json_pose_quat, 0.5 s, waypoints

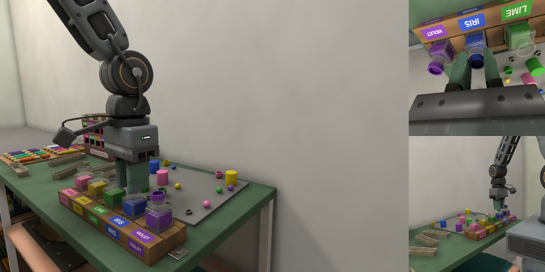R 376 -67 96, 0 0 -100, 6 100 0, 22. Base. Camera 143 -418 250, 77 61 -18, 62 -78 -1
{"arm": {"position": [0.376, -0.067, 0.096], "rotation": [0.001, 0.032, 0.999, 0.001], "gripper": 0.022}, "base": [0.000, 0.000, 0.000]}

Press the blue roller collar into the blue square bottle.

{"arm": {"position": [0.375, -0.067, 0.078], "rotation": [0.001, 0.031, 1.000, 0.003], "gripper": 0.000}}
